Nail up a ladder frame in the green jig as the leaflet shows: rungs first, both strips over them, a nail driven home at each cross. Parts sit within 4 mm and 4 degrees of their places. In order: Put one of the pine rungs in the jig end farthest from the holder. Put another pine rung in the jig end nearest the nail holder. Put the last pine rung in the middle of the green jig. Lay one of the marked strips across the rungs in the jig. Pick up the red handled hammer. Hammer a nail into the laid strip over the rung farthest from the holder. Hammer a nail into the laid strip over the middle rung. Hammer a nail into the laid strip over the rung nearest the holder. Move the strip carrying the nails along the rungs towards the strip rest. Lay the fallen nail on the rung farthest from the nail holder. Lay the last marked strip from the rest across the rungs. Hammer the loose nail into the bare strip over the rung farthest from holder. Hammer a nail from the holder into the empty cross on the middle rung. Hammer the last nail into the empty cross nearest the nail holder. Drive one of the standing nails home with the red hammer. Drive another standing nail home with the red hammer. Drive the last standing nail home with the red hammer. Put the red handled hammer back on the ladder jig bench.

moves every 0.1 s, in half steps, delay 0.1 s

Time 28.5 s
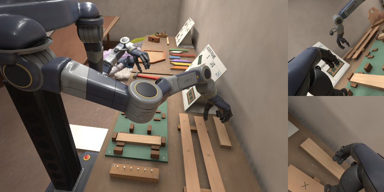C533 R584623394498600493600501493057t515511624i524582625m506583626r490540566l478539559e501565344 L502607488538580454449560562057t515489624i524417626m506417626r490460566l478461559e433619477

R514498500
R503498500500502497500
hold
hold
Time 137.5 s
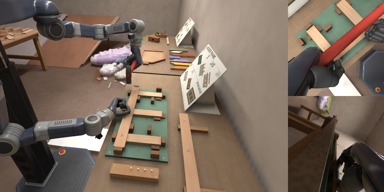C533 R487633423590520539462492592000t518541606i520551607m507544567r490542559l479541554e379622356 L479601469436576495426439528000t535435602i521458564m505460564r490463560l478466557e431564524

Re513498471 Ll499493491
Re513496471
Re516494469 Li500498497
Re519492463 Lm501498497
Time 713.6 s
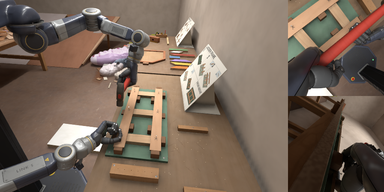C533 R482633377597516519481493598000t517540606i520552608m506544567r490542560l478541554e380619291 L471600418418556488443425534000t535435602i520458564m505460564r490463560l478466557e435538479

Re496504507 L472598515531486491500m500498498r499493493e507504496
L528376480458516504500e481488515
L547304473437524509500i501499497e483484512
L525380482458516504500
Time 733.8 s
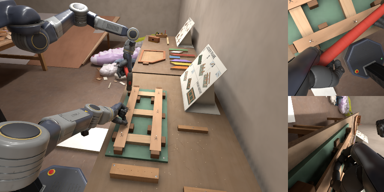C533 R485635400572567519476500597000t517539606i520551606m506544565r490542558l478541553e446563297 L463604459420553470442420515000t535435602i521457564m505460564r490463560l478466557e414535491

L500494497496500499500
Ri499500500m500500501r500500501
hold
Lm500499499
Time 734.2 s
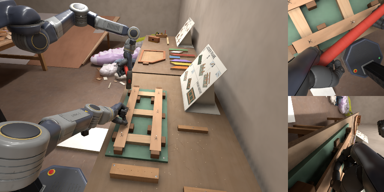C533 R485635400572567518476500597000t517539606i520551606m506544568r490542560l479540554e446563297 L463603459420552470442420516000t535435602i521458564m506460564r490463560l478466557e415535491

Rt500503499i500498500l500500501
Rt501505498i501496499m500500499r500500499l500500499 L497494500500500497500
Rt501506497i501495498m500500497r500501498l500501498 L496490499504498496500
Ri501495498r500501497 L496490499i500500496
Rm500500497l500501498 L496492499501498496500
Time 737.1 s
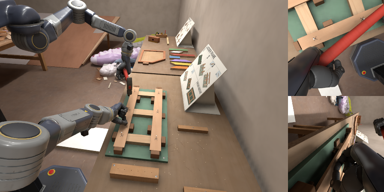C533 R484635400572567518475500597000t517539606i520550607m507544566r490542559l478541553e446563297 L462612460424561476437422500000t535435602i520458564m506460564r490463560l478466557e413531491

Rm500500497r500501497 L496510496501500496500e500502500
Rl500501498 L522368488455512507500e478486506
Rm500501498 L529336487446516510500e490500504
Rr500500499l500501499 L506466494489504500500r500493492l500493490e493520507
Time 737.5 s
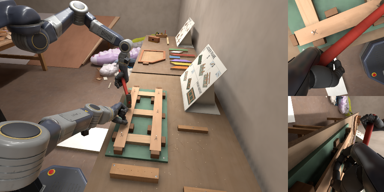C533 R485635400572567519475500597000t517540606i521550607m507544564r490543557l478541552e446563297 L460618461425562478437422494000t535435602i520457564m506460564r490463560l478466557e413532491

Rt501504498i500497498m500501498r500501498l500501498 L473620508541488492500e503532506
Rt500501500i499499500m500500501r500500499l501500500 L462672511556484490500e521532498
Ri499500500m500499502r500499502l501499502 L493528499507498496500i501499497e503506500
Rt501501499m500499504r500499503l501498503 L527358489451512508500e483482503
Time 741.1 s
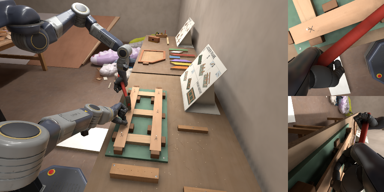C533 R484635400572567518476500597000t517539606i520550607m507545563r490543556l478542551e446563297 L458631461428567484435426481000t535435602i521458563m505460564r490464560l478466558e416535491

L517408488469510504500e494490500
Rr500500501 L480592506532492492500e510510498
Rm500500501r500500501l500500501 L462672511558484489500m500499499e528524494
L491528497508498497500r499493492e504502498
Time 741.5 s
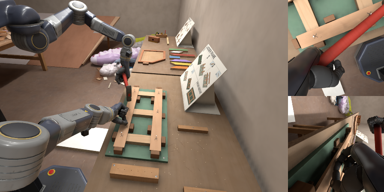C533 R485635400572567518476500597000t517539606i520551606m507544567r490542559l479541554e446563297 L460622461426564480437423490000t535435602i521458564m506460564r490463560l478466557e414533491

Ri499500500 L525356488451512508500e479484505
L528350488451514508500m500499499e487484502
Ri500500501 L497514497504500496500e503502500
Ri500499500m500500501 L465668511558484489500e530520492
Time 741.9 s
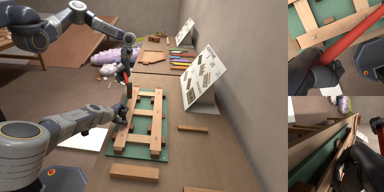C533 R485635400572567518476500597000t517539605i520551606m507544568r490542560l478540555e446563297 L462611460424559475438422503000t535435602i521458564m506460564r490463560l478466557e413532491

Rt501505498i501496499m499500500 L476600505534492494500e518514495
Rt501506497i501495498m500501498r500500498l500500498 L515414490469508504500r500493493e482488505
Rm500500497r500501497l500501498 L535310486437516511500e484480502
Rm500500497l500501498 L529348484448516505500
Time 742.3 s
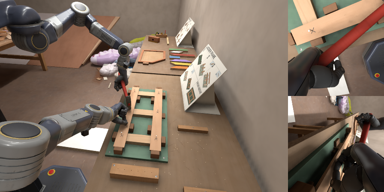C533 R485635400572567519475500597000t517540605i520550606m506544567r490542560l478540554e446563297 L459622461425563480437423490000t535435602i521458564m506459565r490463560l478466557e414533491

Rt501506498i500495498m500500497r500501498l500501498 L508438491476508502500m499499498
Rm500501498 L498486496
hold
Rr499500499 Li499500497m500500498
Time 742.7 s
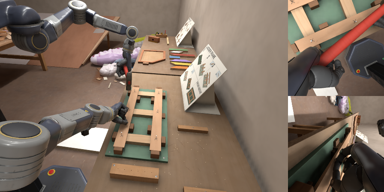C533 R485634400572567519476499597000t517540606i521550606m506545563r490543557l478542551e446563297 L463603459421555472441420512000t535435602i521458564m505459565r490463560l478466557e414532490

Ri499496498m500500499
Rt501501499i499499500 L501496499m500500497
Ri499500500m500500502r500500501l501499501 L508500500497504494500i500500496r499493493
Rm500499504r500499503l501499502 L516502501497508494500
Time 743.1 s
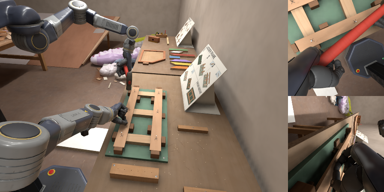C533 R484635400572567519476499597000t517540606i520550607m506545562r489543556l478542551e446563297 L463603459421555472441420512000t535435602i520458564m505460564r490463560l478466557e414532490

Rt500501499m500499504l501499503 L516502501497508494500
Rt500503499i500498500m500499503r500499503 L511502503497506494500
Rt501506498i501496499m500500501r500500501
Rt501506497i501495498m500501498r500501498l500501499 Lm501499498
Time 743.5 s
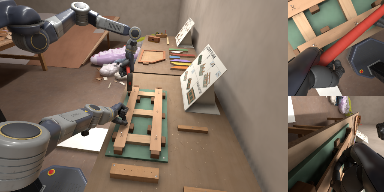C533 R485635400572567518475500597000t517539606i520550606m506544567r490541560l479540554e446563297 L467604460421557477440422514000t535435602i520458564m505460564r490463560l478466557e417533489

Rt501506497m500500497l500501498 Lr499493492
Rt501506497m500500497r500501497 L500496497i500499496
Ri500495498m500501498l500500498 L496522502506500497500
L481624517542496491500e506510500
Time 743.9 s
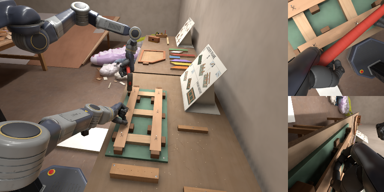C533 R485635400572567519476500597000t517540606i520550607m506544564r490543557l478541552e446563297 L467605460421557477439422514000t535435602i520458564m506460564r490463560l478466557e417533489

L467696529569494483500e522520494
Rt501502500i500499500m500500499r500501499l500501499 L487554507517500494500i501499496m499498499e504504498
Rm500499501r500500501l501500501 L522356477448506508500i501499497e482484505
Rt501501499m500499503r500499502l501499502 L514410488470502502500e487490505
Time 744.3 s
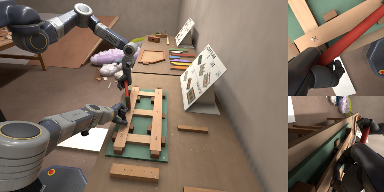C533 R485635400572567519475500597000t517540606i519550607m507545563r490543556l478542551e446563297 L464622463423563487437422497000t535435602i521458563m505459564r490463560l478466557e420535489

Rm500499504r500499503l501499503 L481608515538496486500e514514497
Ri500499500r500499502 L476616516538496492500m500499498
Rm500500502r500499502 L512424484470504505500
Rt500503499l501499501 L521362481454506508500i500498498e485486505
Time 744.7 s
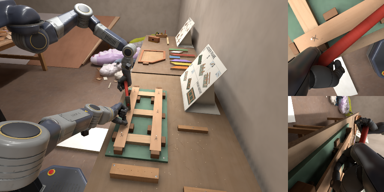C533 R485635400572567518475500597000t517539606i520550606m507544567r490542559l478541554e446563297 L463626464424564490436424494000t535435602i521459563m505459564r490463560l478466557e420536489

Rt501505498i501497499 L494522500508500494500e506498497
Rt501507497i501496498m500501498r500501498l500501499 L472646520551494488500i499498498r500493493e524518492
Ri501495497m500500497l500501498 L493512499500500500500m501500498e503506500
Ri500495498m500500497r500501497 L523348475445506511500e482484505
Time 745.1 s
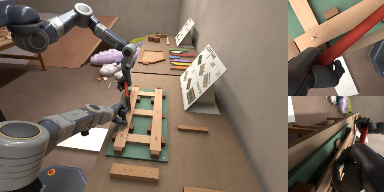C533 R485635400572567518476500597000t517540605i520550606m507544566r490542559l478541554e446563297 L463629464425566492435425491000t535435602i520458563m505459564r490463560l478466557e420535488

Rm500501498l500501498 L508444491483502500500e494490500
Rm500501498r500501498 L476636519548496488500e524518492
L480586512527498495500e514514497
Rt501503499i500497499m500500498r500501498l500501499 L519382477456506508500e485488505
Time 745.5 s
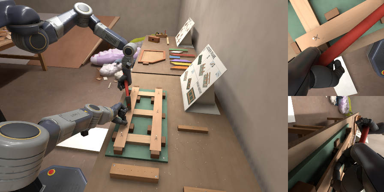C533 R484635400572567518476500597000t517540606i519550607m507545563r490543556l478542551e446563297 L462630464425565492435424491000t535435602i520458563m506460564r491463560l478466558e420535488

Rt501502500i500499500m500500501r500500501l501500501 L518384484462504505500i501499497m499499498r499493493e485486505
Rt501501500m500499503r500499502l501499502 L487568507524498490500e507508498
Rm500499504r500498503l501498503 L472634518545496490500e518520495
Ri500499500m500499503r500499502 L503466491486502503500r499493492e497496500
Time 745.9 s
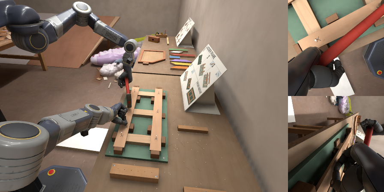C533 R484635400572567518476500597000t517539606i519550607m507544564r490542558l479541552e446563297 L463628464425565491435424492000t535435602i521458564m505460564r490463560l478466557e419534489

Rt501504498i501498499m500500503r500499502l500499502 L524352478448506511500i500499497m500498499e486484503
Rt501507497i501496498m500501500r499500500l500501500 L503484494496502499500e500500500
Rm500501498r499501498l500501498 L472650520552496486500e527524492
Ri500495498m500500497 L483576509525498494500e511510497
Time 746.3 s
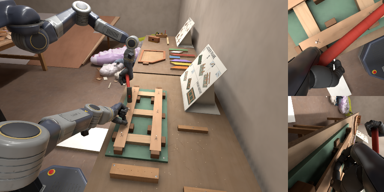C533 R485635400572567518476500597000t517540606i520551607m507544567r490541559l478541554e446563297 L464624464424564489436423496000t535435602i521458564m505460564r490463560l478466557e419533489

Rm500500497r500501498l500501498 L515404481465504505500e485486505
Rr500501498 L525336474445506511500e482492507
L507448487482502502500e488520510
L479604516534496491500r499493493e503534506
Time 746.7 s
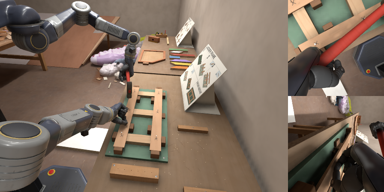C533 R484635400572567518476500597000t517540606i519550607m507545563r490543556l478542551e446563297 L466610461422560481438422509000t535435602i521458563m505459564r490463560l478466557e418533489

L471662525553494487500e521530495
Rt501502500i501499500m500501499r500501499l500500499 L497514500506500497500m500500498e504502498
Rt501501499m500500501r500500501l501499501 L525344474445506511500e486482503
Rm500499503r500499502l501499502 L514410486470504505500e493490502
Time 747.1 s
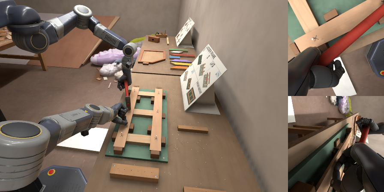C533 R485635400572567518475500597000t517540606i520550607m507545563r490543556l478542551e446563297 L464622464424563487436423497000t535435602i521458564m505459564r490463560l478466557e418537490

Rm500499504r500498503l501499503 L482606513538498489500r499493492e514518497
Ri500499500r500499503 L476614513538496492500e514516497
Rm500500502 L511422483470502505500e493490502
L521362481454504508500i500498498e486482503
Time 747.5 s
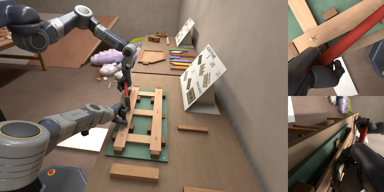C533 R485635400572567519476500597000t517539606i520550606m507544567r490542560l478541554e446563297 L463627464424565490436424494000t535435602i521458563m505460564r490463560l478466557e419538489

Rl500499501 L497522500508500494500e504502498
L472644520549496489500m501499498e522524494
Rt500501499 L494510497500502500500e503506500
Rl501500500 L523348475446506510500r499493493e486482503
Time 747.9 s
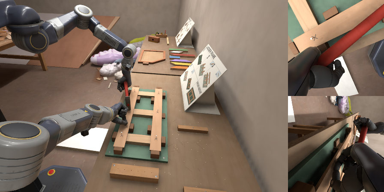C533 R485635400572567519476500597000t517539606i520550607m507544568r490542560l478540555e446563297 L462630464425565492435424492000t535435602i521458563m506460564r490464560l478466557e420537489

Ri500501500 L508446491483502500500e494488500
L476636519546496486500e518520495
L480584512527498495500m499498499e510514498
Rt501503499i500498499m500500501 L518382478456504508500e489486503
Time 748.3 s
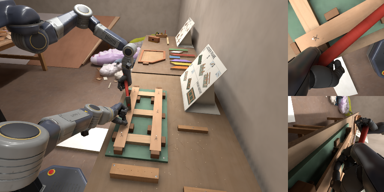C533 R485635400572567518476500597000t517539605i520551606m507544568r490542560l479540555e446563297 L462631464425566493435425491000t535435602i521458563m506460563r490464560l478466558e419537489

Rt501502500i500499501 L518382484462504508500
L489566506524500490500e507510498
L473636516545496488500m500499498e518522495
Ri500499500 L503468491486502503500e497496500
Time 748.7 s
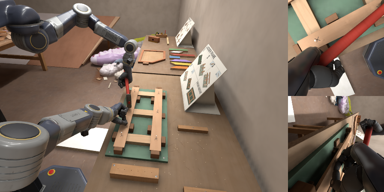C533 R485635400572567519476499597000t517539606i520551606m507544568r490542560l479540555e446563297 L463628464425565491435424493000t535435602i521458564m505459564r490463560l478466557e419535489

L522352477448506511500i500499497e486482503
L503482494496502499500m500500498e500498500
Rt500504498i500498499 L474646519551494488500e522524494
Rt501506497i501495498m500500498r500500498l500501499 L487550505514498497500e507510498
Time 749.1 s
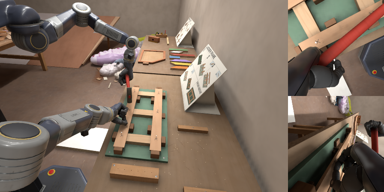C533 R484635400572567519476500597000t517539606i520551607m507544568r490542560l479540555e446563297 L464624464424564489436423496000t535435602i521458564m505460564r490463560l478466557e418534489

Rt501506497m500500497r500501497l500501498 L523358475449506510500m500499498e486482503
L514410488472504503500e490486502
Rm500500497r500501498l500501498 L479608513538498489500e515516495
Rt501506498i499495498l500501498 L475614515538496492500e514518497
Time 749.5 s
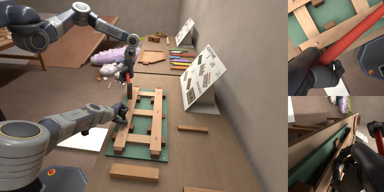C533 R485634400572566519476499597000t517540605i521550606m507544566r490543558l478541553e446563297 L465619463424563486436423500000t535435602i521458563m505460564r490463560l478466557e418534489

Rm500501498r500500499 L512422484470504505500r500493492e492492503
Rt501502499i500499500m500501498r500501498l500501499 L528320474438506513500r500493493e487478502
Rt501501499m500500501r500500501l501499501 L521374475453506505500l500493491
Ri501500500m500499503r500499502l501499502 L503460491
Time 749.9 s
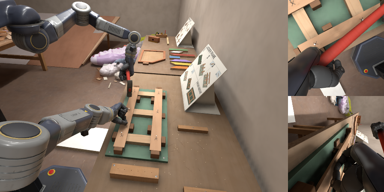C533 R484635400572567519475500597000t517540606i520550607m507545563r490543556l478542551e446563297 L466607460421557478439422513000t535435602i521458564m505460564r490463560l478466557e418533489

Ri500499500m500499504r500499503l501499503
Rr500499502 L500496497
Rm500500502r500499502l500499502
hold
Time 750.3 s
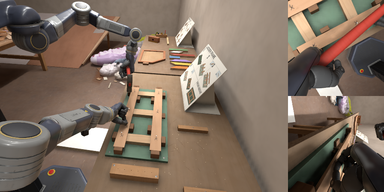C533 R485635400572567519475500597000t517539606i520550606m507544567r490542559l479541554e446563297 L467606460420556477440421515000t535435602i521458564m505460564r490463560l478466557e418533489

hold
Ri500500501 L500488497493498493500r499493492
L500482497490498490500
L498486496
hold
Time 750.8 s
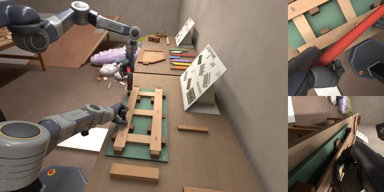C533 R485635400572567519475500597000t517539606i520550606m507544568r490541560l478540555e446563297 L467604460422558475438423516000t535435602i521458564m505460564r490463560l478466557e417533490

L500496497i500499496m500499499
hold
Rt500501499 L497502500497500497500
L485592516530496495500e504514501
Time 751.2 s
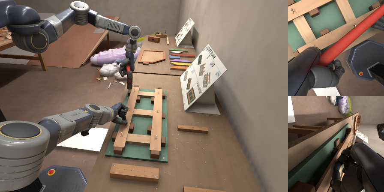C533 R485635400572567519475500597000t517539606i520550607m507544568r490541560l478540555e446563297 L467603460422558475438424517000t535435602i521458564m505460564r490463560l478466557e417533490

L464716538576492493500e534532491
L476630522544498495500e522520494
L516398477460506498500e476484508
Ri500501500 L521364478455504498500m500499498
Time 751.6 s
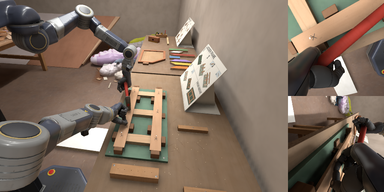C533 R485635400572567519475500597000t517538605i520550606m507544568r490541560l478540555e446563297 L463630464424565491436424493000t535435602i521458563m505460564r490463560l478466558e420537489

L489556509521500492500e511510497
L472646526549496497500e532524489
Rt501504499i500498499 L503470491487502502500e496498502
Rt501502500i500499501m500500498r500501499l501501499 L526340473443506501500e468478511
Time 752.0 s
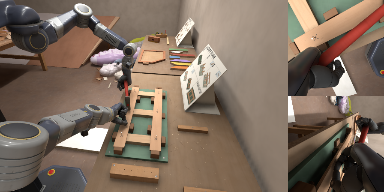C533 R484635400572567518476500597000t517539605i520551606m507544568r490541560l478540555e446563297 L463630465425565492435424492000t535435602i520459563m505460564r490463560l478466558e421536488

Ri500500502m500500499 L500488497497500497500e497496500
Ri500500501 L469658526555494494500i500499497e536526488
Rm500500501r500499501 L489540503511500500500e511508497
Rl500499501 L528338468443506501500e468478511
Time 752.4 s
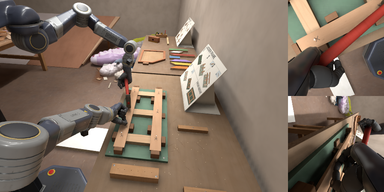C533 R484635400572567518476500597000t517539606i520551607m507544567r490542559l479541554e446563297 L463630465425566492435424491000t535435602i520459563m505460564r490463560l478466558e421536488

Ri500499501m500500501 L511424488479502499500e485488505
Rt501505498i500497499 L474640525549496495500i500499497e538524486
Rt501506497i501495498m500500498r500501498l500501498 L481598515531498499500e522520494
Rt501506497m500500497 L522376474455506501500e475484509
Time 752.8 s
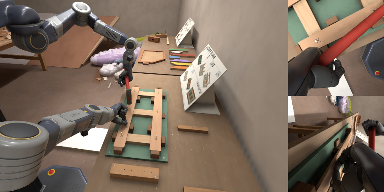C533 R484635400572567518476500597000t517539606i520551607m507544568r490541560l479540555e446563297 L463629465425565491435424492000t535435602i520458563m505459564r490463560l478466558e420535488

Rr500501497l500501498 L518376481459504500500r499493493l500493490e473476508
Rt501506498i500495498m500501498l500501498 L483580512528498494500e521512492
Rm500501498r499501498 L472636520545496499500
L508444486477504501500
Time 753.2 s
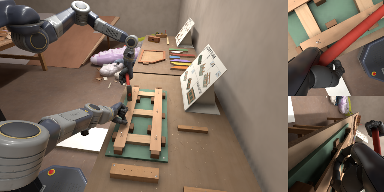C533 R484634400572566519476500597000t517540606i521550607m507544564r490542557l478541552e446563297 L464624464425565488435424496000t535435602i520458564m505460564r490463560l478466557e419534489

L525346474448506500500e468476511
L496510502506500497500i500499496e507494496
L468666528558494497500e546530483
Rt500501499i499499500r500500499 L487564507520500500500e517512494
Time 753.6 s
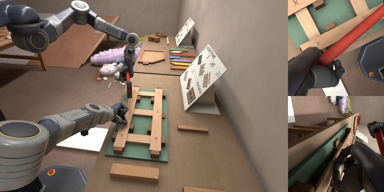C533 R484634400572567519476500597000t517540606i521550607m507545563r490543556l478542551e446563297 L465620463425564485435424501000t535435602i520458563m505460564r490463560l478466557e418533489

Ri499500500m500500502r500500501l501499501 L519392480462504499500e472480509
Rm500499503r500499502l501499502 L528324468442506503500e468480511
Rm500499503r500499503l501499503 L511422483473504499500e483516512
Rt501502499m500499503 L483582515528498497500e506536506
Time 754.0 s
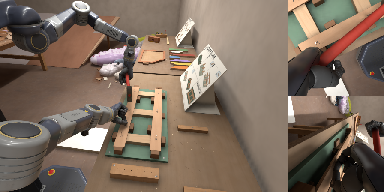C533 R484635400572567519475500597000t517539606i520550606m507545565r490542557l478541552e446563297 L466612461424562480436424510000t535435602i521457564m505459564r490463560l478466557e417532489

Rr500500502 L468680530561492497500e537542491
L485584513528498497500e520516494
Ri500500501 L518386476459504500500e475484509
Rt500501500 L522346471448506503500e475472506
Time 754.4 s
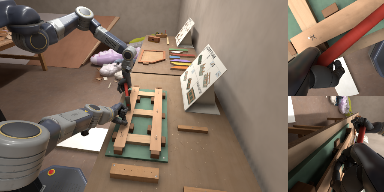C533 R484635400572567519475500597000t517539605i520550606m507544568r490542560l479541554e446563297 L463631465425566492434425492000t535435602i520458563m505459564r490464560l478466558e419539489

L494532503513500498500i500500496m500500498l499493490e510502496
L472652526552494497500e536526488
L498496496494502500500e499504501
L528336471443506501500e472478509
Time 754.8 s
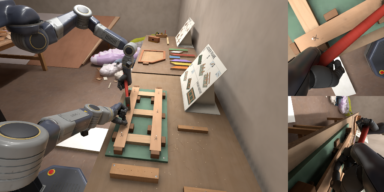C533 R484635400572567519475500597000t517539606i520550606m507544568r490542560l479541554e446563297 L463631465425565492435424491000t535435602i521458563m505460564r490463560l478466557e420538489

L503466494491502497500m500499498l500493490e497492500
L469656526554496496500e536528488
L487560507517498500500e511512497
L528346468445506500500e472478509
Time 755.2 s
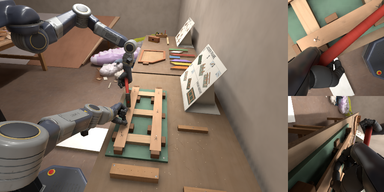C533 R484635400572567518476500597000t517539606i520551607m507544568r490542560l479541554e446563297 L463630465425565492435424491000t535435602i521458563m505460564r490463560l478466557e420538489

L514408486472504501500e485486505
L475626520545496496500e532524489
Rt501502499 L476614516537496499500e524520492
L516398477462506499500e479486508
